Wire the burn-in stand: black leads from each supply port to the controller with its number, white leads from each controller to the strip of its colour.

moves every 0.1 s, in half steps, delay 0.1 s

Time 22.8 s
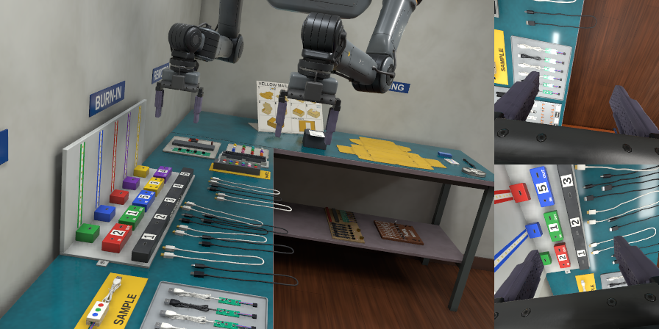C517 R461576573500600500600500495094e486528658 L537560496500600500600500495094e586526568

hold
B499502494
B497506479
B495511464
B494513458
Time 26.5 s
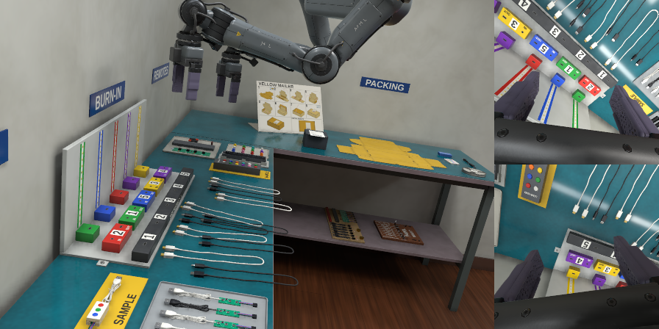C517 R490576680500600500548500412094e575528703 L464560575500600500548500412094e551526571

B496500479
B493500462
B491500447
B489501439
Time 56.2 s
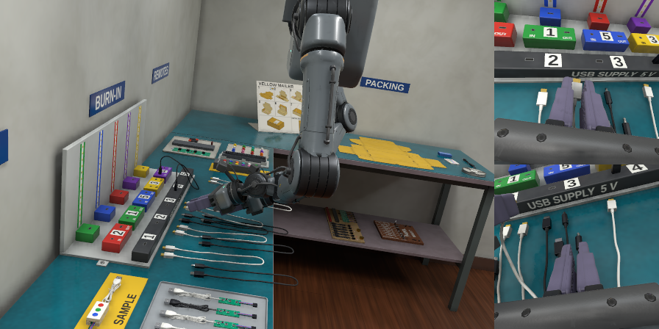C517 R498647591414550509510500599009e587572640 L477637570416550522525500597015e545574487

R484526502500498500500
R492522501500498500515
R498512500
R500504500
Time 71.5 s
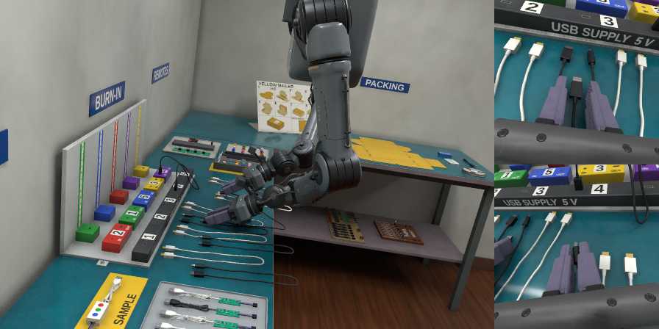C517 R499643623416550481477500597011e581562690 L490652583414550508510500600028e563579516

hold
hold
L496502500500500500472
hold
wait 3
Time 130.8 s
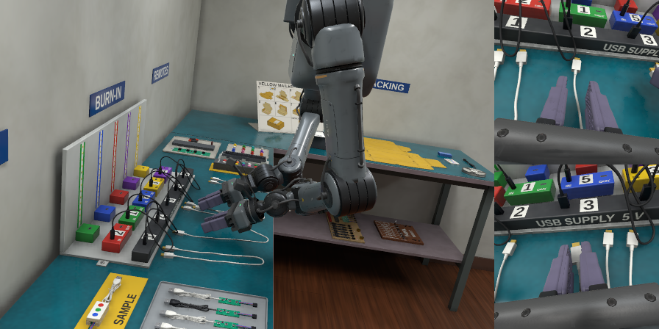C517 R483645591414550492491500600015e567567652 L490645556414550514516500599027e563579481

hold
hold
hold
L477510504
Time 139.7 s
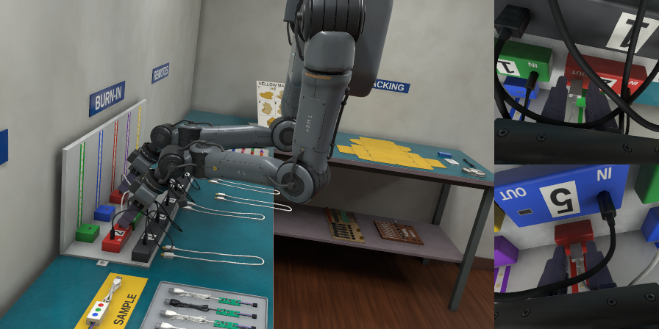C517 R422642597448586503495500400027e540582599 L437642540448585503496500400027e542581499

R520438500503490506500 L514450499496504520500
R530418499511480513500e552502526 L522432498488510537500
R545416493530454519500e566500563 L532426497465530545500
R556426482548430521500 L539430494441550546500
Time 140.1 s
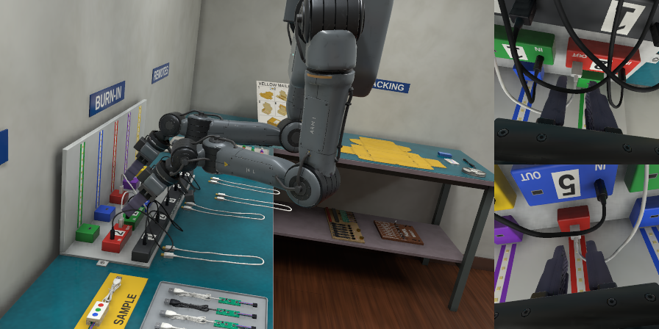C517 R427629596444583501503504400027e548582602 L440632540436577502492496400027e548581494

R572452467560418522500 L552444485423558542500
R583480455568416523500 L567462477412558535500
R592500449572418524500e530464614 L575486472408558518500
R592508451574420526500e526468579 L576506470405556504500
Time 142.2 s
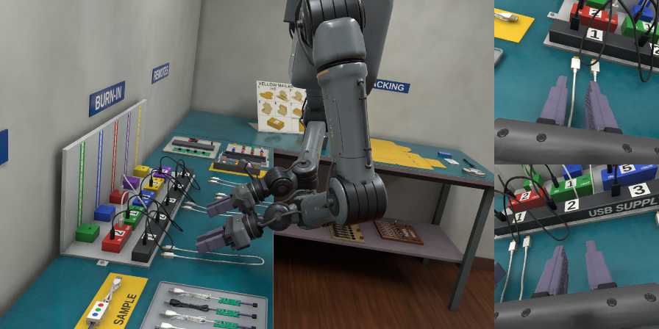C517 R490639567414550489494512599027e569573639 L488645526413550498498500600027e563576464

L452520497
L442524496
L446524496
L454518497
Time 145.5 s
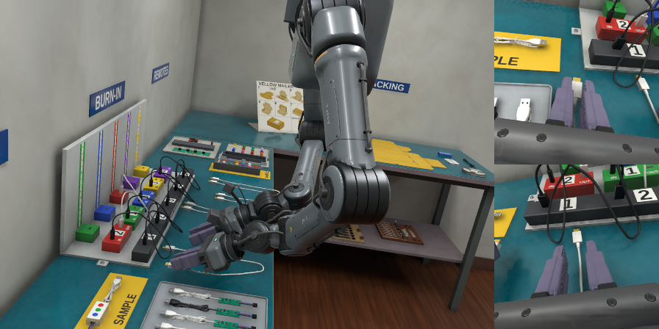C517 R481645535413550494493500600027e563580603 L477645501415550516518500598015e552564434

R450522497
R464532496
R480530498
R490520499
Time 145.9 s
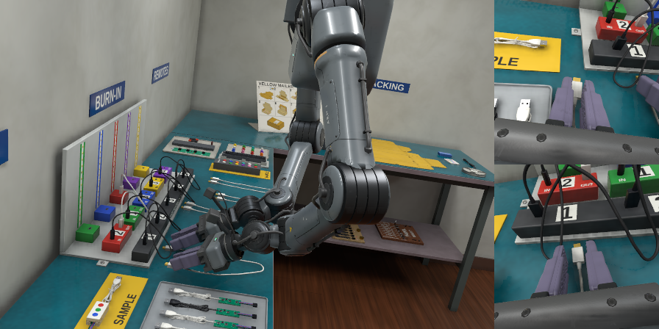C517 R470650534413550494493500600027e556581599 L477645501415550515518500598015e552564434

hold
hold
R500502500500500498473
hold
hold
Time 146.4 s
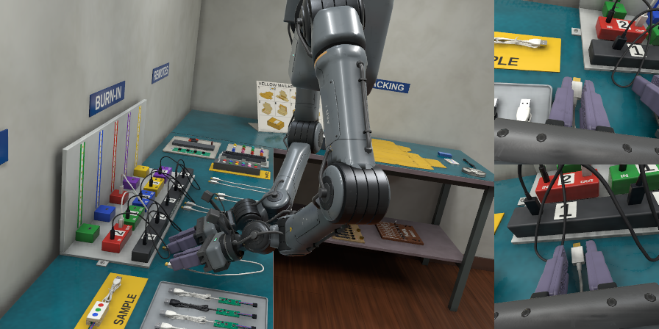C517 R470652534414550494493500600027e554581598 L477645501415550516518500598015e552564434

hold
hold
hold
hold
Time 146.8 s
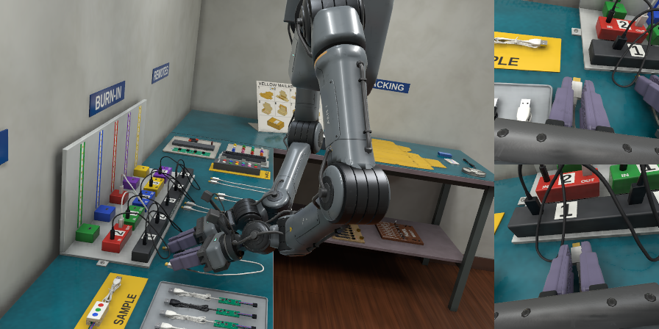C517 R470652534414550494493500600015e554581598 L477645501415550515518500598015e552564434

hold
R502490502 L502486502
R502474504498504500500 L504468502504498500500
R503450506480512500500 L506444505516490498500
R507432507458524498500 L503424506533482495500e505476474
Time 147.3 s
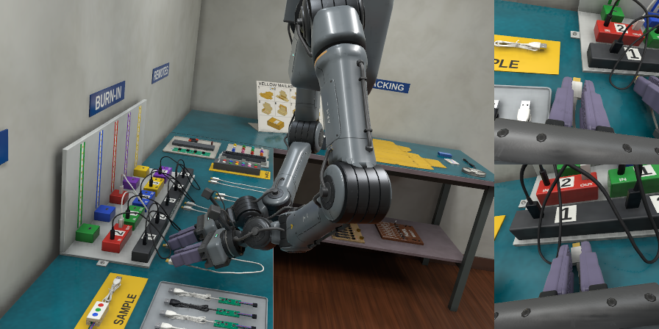C517 R470649534414550494494501600015e555581599 L477641501415550516517499598015e553563433

R507424511434540495500 L492420515555468490500e504480480
R503424510414550495500 L478426520574456488500e507492493
R498426516406556494500 L455444527582452487500
R489430525404556494500 L436464535584452487500
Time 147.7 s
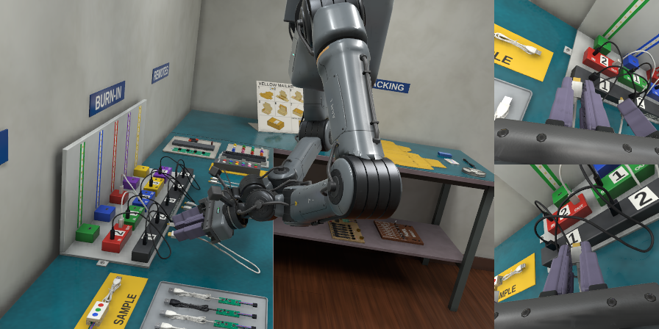C517 R471633536414550494521547586015e565580603 L476625504415550516493460591015e554559429

R472442537404556494500 L426480538584450487500
R461458548404556494500e523494512 L424490538584450485500
R452474551404554494500 L424494536584452485500
R448484553404554492500 L422494534584452485500
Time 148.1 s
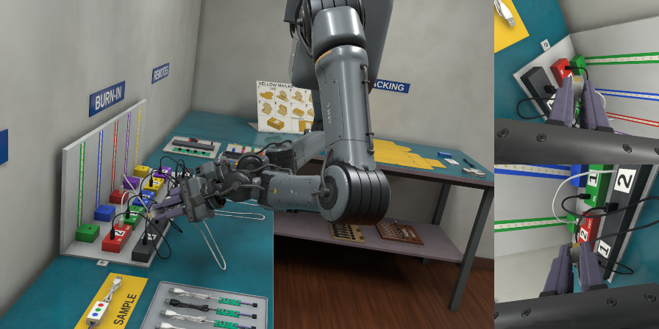C517 R466620544414550494549586517015e574577605 L460619512415550515459418540015e552566436

R446490555404556492500 L424494534584452485500
R446494555404556492500 L426494536584450485500
R446496555404556494500 L424494536582450483500
R448498555407556490500 L424498536583448481500
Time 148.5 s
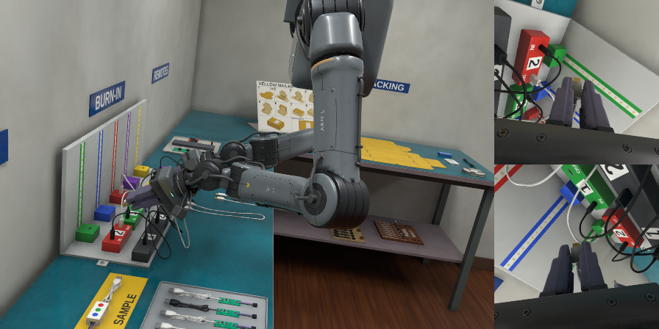C517 R454618556414550494542565437015e575577604 L443618520415550516448421467015e548574449

R448512553416558477500 L424508534578440468500
R453530549433556465500 L430522531571434453500
R464550536462540458500e442508444 L441542526562432450500
R475564524485524454500e422516478 L458562520549438453500
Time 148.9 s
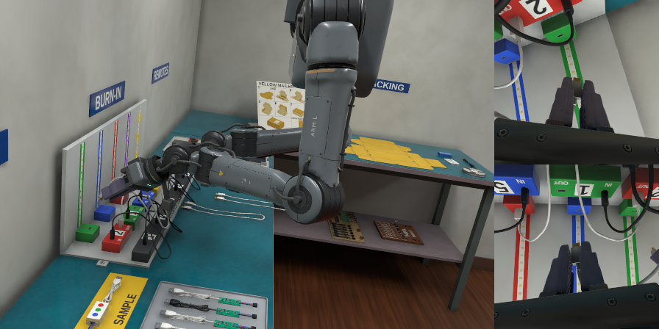C517 R443621568420561498509508401015e571577594 L426620528423563510464471411015e542582473

R488566515497514455500e417516489 L478570514527456457500
R493560509500510460500e424512496 L489568507510476461500
R498544502499506474500e449508507 L494548501503490476500
R500526502e476504514 L498528502
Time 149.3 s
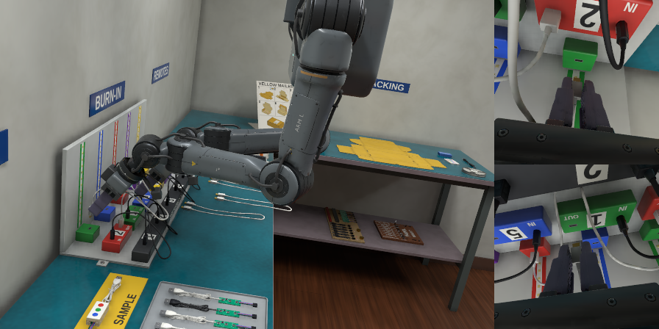C517 R439635572444583502496500400015e555580591 L420635531446584503494500400015e531581495

R504514502 L504516502
hold
R498500500500500500500
L498498498
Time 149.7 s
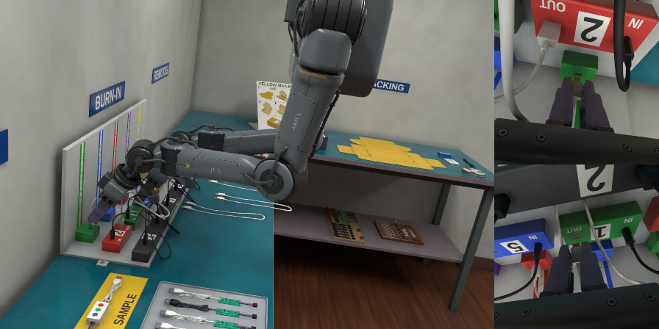C517 R439639573448585502495500400015e552581593 L420639532449586503495500400015e529581497

R500500500
hold
hold
hold
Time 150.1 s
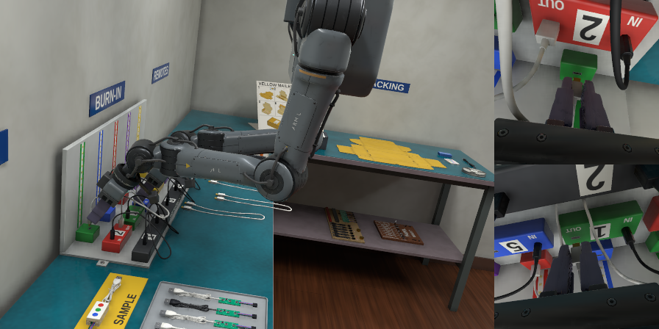C517 R439639572448586502495500400015e552581593 L420639532448586503495500400015e529581497

hold
R500506500 L500506502
R500514500 L500510502
R500514500 L500512500
R500512500 L500512500
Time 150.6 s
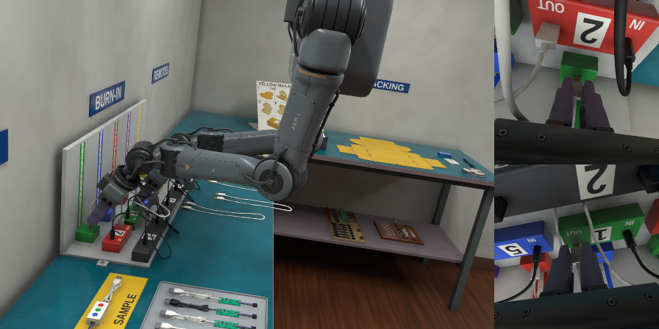C517 R439641572448586503495500400015e552581593 L420640532448586503495500400015e529581497

R502512500500500498500 L502512500500498498500
R504516502 L506516499
R508526503500500496500 L510528497498500496500
R512536501501500494500 L513536495499502494500
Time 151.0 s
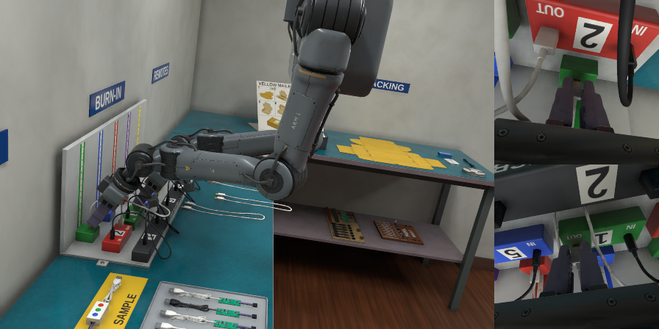C517 R439642572448586502495500400015e552580592 L420642532448585502496500400015e530581497

R512532501 L515532496499500492500
hold
R510518501500500496500 L510518497499500494500
R504508500 L504510498498500496500
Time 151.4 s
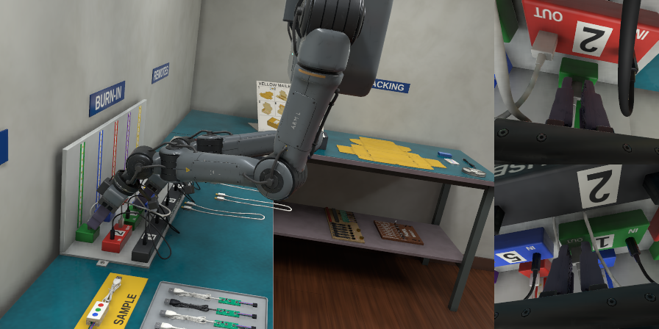C517 R439643572448585503495500400015e552580592 L420643532448585503496500400015e530581497

R502502500500500498500 L502504498500500498500
R498498500500500500500 L498498500
R498496500
L498496500500500500500
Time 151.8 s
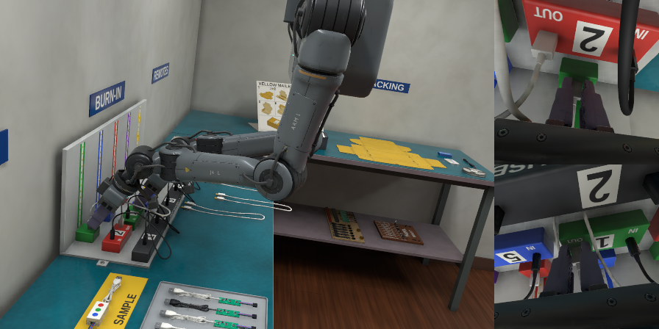C517 R439643572448586503495500400015e551581592 L420643532449586503496500400015e529581498

hold
hold
R498496500500500502512 L498496500500500502512
hold
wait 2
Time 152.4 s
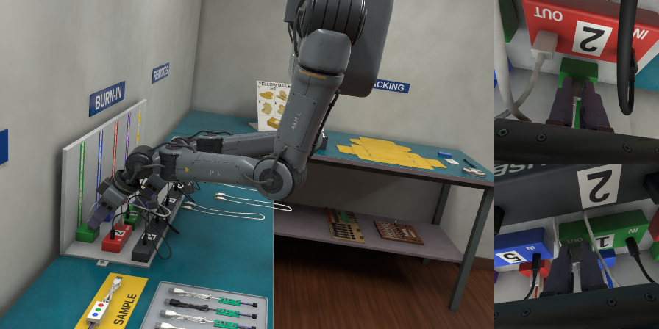C517 R439643572448586503495500400016e551581592 L420643532448586503495500400017e529581498

hold
hold
R504494500500500500497 L504494500
R506482501 L506482501
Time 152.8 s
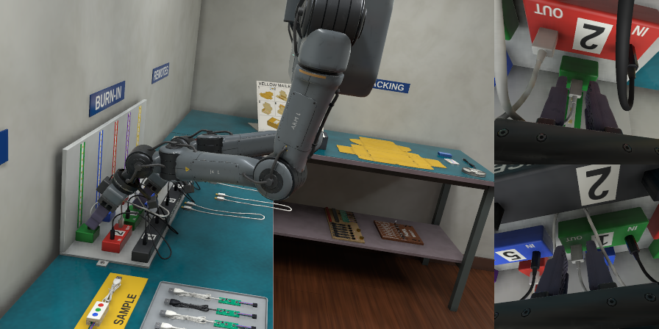C517 R439643572448585503495500400027e551580592 L419642532448585503496500400027e529581497

R512464499503498510500 L512462499499506508500
R518440500509498529496 L518436498497514524500
R528428499526484539508 L530424497488530537500
R534426498550464540500 L540426498471552543500
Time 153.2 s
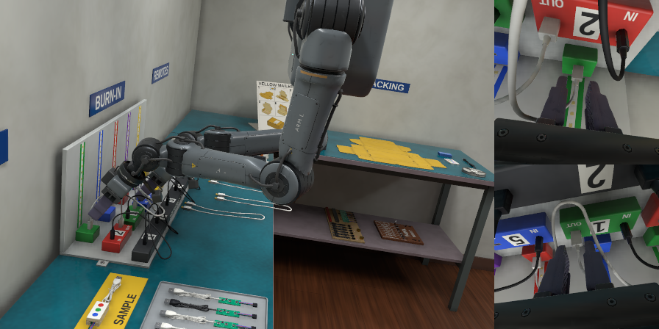C517 R441634573439579505496503400023e558580595 L422633532441581505490499400027e535582493

R542434498573450536500 L548436501455568549500
R556450500587446529500 L562452501442572554500
R572472502593444518500 L578474500433570547500
R580494502595444500500 L586494501428562537500
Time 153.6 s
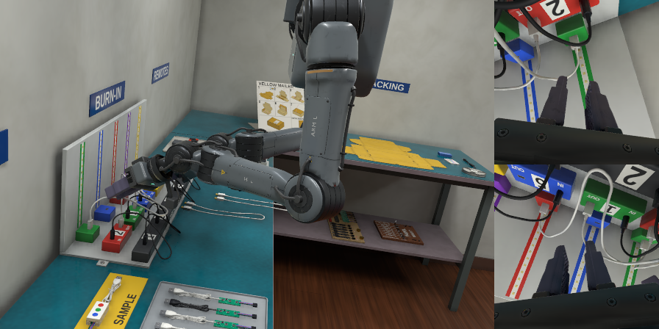C517 R451620572418556513522552418025e567579609 L433619531420558516455459421027e545580467

R578512502596446490500 L584504501425554528500
R574526502594446486500 L585508499421548522500
R572538502594446484500 L585512499419548520500
R566546501592446486500 L584514501421548520500
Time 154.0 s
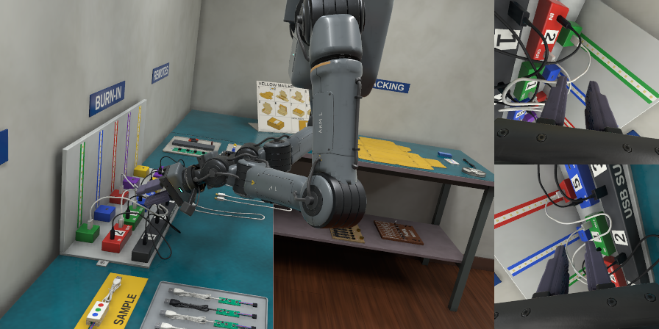C517 R469621572415550515548586487025e572577620 L452619531416550521446418481027e550575452

R561554498592446486500 L581520499421546520500
R554560500594446486500e510496501 L579530498419546520500
R546562499594446486500e511498491 L574542500419548520500
R544560499592446484500 L568550499419548520500
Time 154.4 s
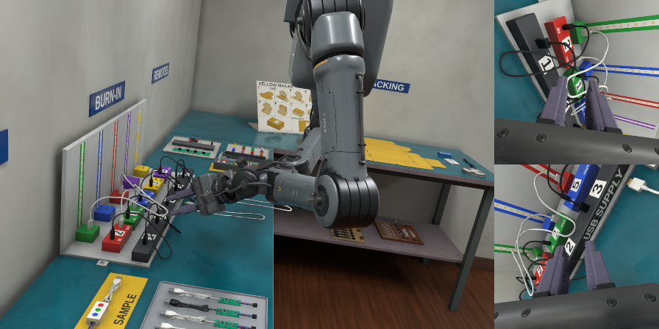C517 R482633572414550515546561565025e574576623 L470624531416550521465421550027e554572448

R534546500580454486500 L561552498421546520500
R522530502559466490500 L554552502423546520500
R510518499537478494500 L542544500432540517500
L526530499451528511500
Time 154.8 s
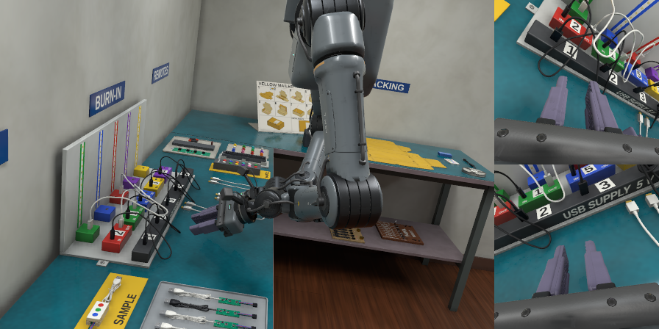C517 R490643572414550515521507598025e573576622 L485635531416550522502463593027e555572449

R500500500502498498500 L512516499471518505500
L504506498
hold
L502500500500500500500
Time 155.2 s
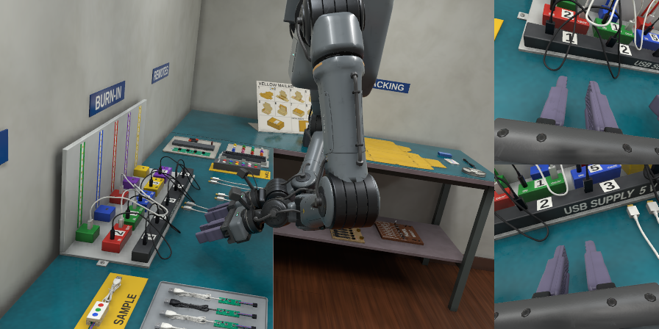C517 R490644572415550514516500599025e573576622 L488639530416550522518488598027e555573449

hold
hold
hold
hold
B500492500
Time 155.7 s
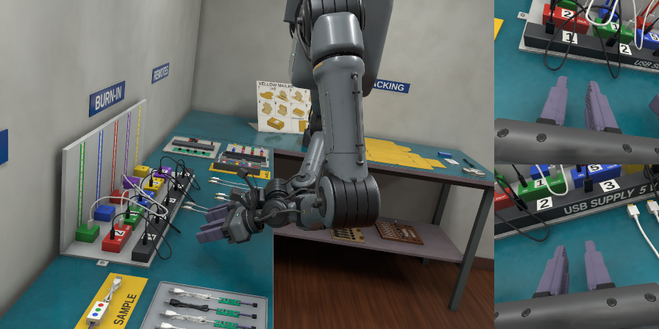C517 R491644572415550514517500599025e573576622 L489639530416550522518488598027e555573449

B500477500
R501500508 B500462500
B500452500
L499500506 B500447500
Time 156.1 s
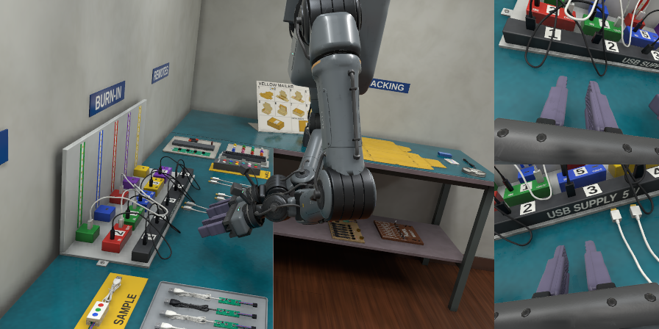C517 R491644583415550515517500599025e573576631 L489639542416550522518488598027e556573458

B500448500
B500455500
B500467500
B500483500
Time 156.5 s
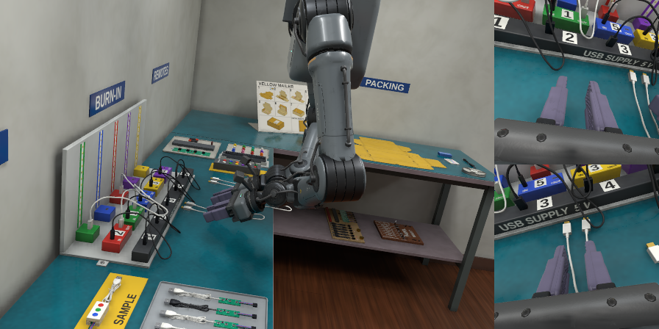C517 R492644606415550515517500599025e575576654 L490639565416550522518488598027e557573481

hold
hold
hold
hold
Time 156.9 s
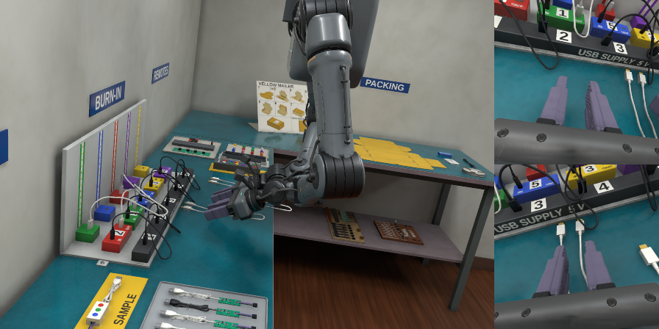C517 R492644607415550514517500599025e575576658 L490639565416550521518488598027e557573485

hold
hold
hold
R479512506
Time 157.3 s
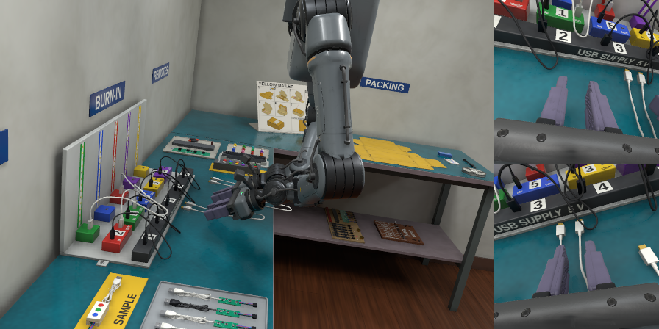C517 R492644607415550514517500599025e575576658 L490639566416550522518488598027e557573485

R459524510
R447526510
R449524511
R453520511
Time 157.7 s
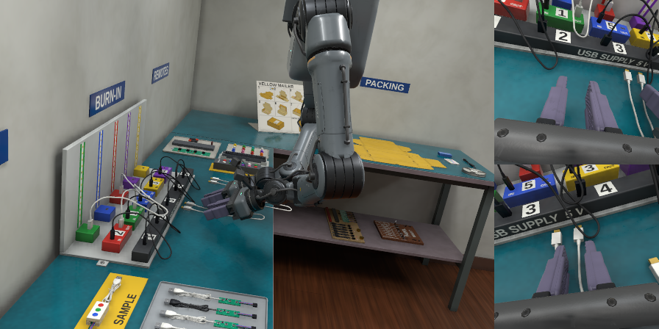C517 R483649610415550515517500599025e570578657 L490639566416550522518488598027e557573485

R455514511
R465506508
R477502504
R490504503
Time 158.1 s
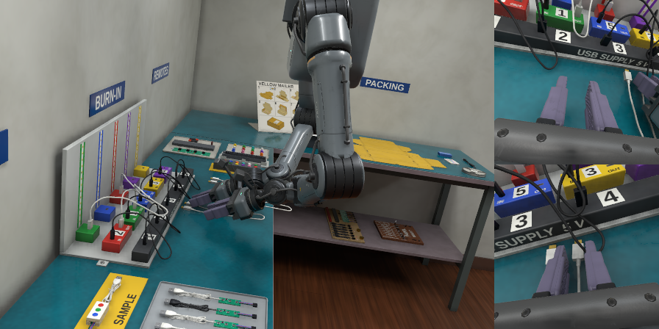C517 R475652612415550515517500599025e565579657 L490639566416550522518488598027e557573485

R496504502
hold
R498502500
R498502500500500500475
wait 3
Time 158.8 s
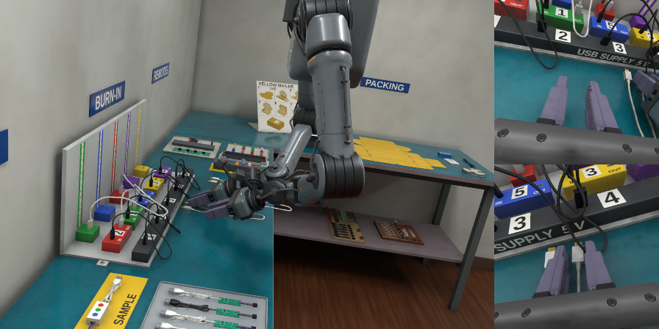C517 R474652612415550514517500599025e564579657 L490639566416550522518488598027e557573485

hold
hold
hold
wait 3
R512490501 L500502520498500500500
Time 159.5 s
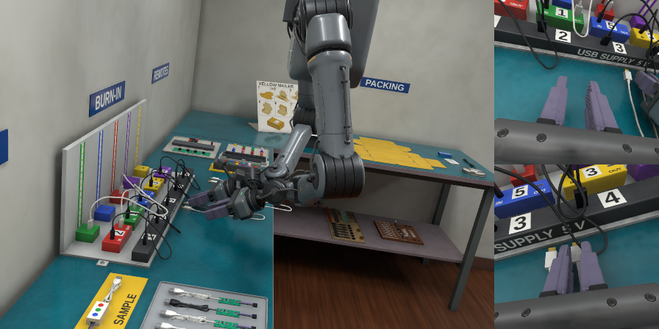C517 R474652612415550514517500599015e564579657 L490639566416550522518488598027e557573485

R525478507500498500500 L501508544494500501500
R534472540500490500500 L503514581492500501500
R536472574500482500500 L504518609492500501500
R526480593500478500500 L504516617492500503500
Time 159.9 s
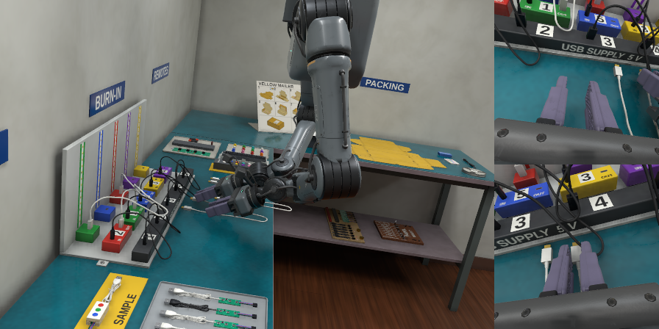C517 R479647617414550510512500599015e567577664 L491642578416550519518493598027e558577495

R515490588500478502500 L503514601492502503500
R508496561500480500500 L503512567492502501500
R504498535500482500500 L502508538494500499500
R502500514500490500500 L500504516496500500500
